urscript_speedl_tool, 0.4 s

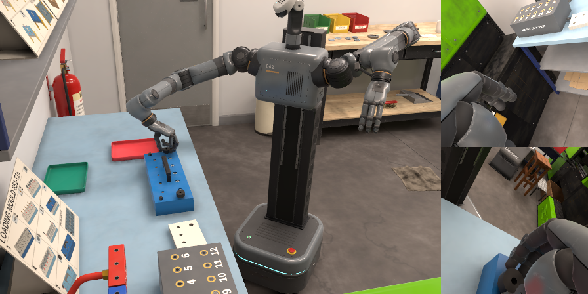R -220 849 1617, -1 100 -1, 100 1 -1, 27, tips 16 25 124, 26 69 125, 6 68 125, -13 40 67. L 503 598 1350, 0 100 1, 40 -1 92, 96, tips 17 13 122, 29 -106 123, 6 -107 125, -18 -107 121. Base. Camera 928, 0 46 89, 100 -1 0

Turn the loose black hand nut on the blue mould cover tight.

speedl(in_tool([-0.001, 0.000, -0.001, 0.00, 0.00, 0.37]), a=5) # right
rq_move(229) # right
set_thumb([0.003, 0.025, -0.007]) # right
set_index([-0.001, -0.010, -0.003]) # right
set_middle([0.000, -0.009, -0.006]) # right
set_ring([0.000, 0.000, -0.005]) # right
speedl(in_tool([0.000, 0.000, 0.000, 0.00, 0.00, 0.00]), a=5) # left
rq_move(0) # left
set_thumb([0.000, 0.000, 0.000]) # left
set_index([0.000, 0.000, 0.000]) # left
set_middle([0.000, 0.000, 0.000]) # left
set_ring([0.000, 0.000, 0.000]) # left
set_base([0.000, 0.000, 0.000])
